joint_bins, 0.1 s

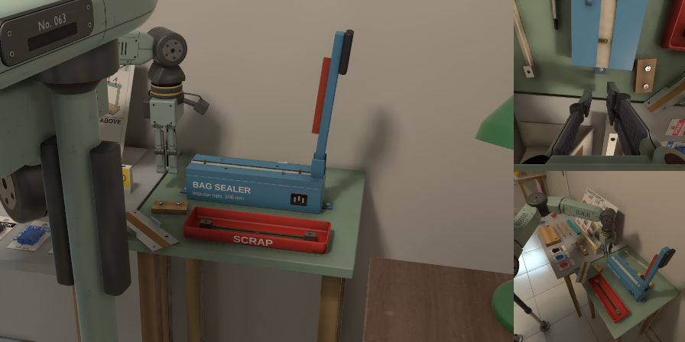R joints -58 103 95 99 77 83 38, 738 69 66, 0 -1 -100, -98 -21 1, 24. Torso joints 612. Base. Camera -449 -498 642, 87 27 -41, 31 -95 3

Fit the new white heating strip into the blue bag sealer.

139 125 130 108 128 130 134 52 128 128 128 128
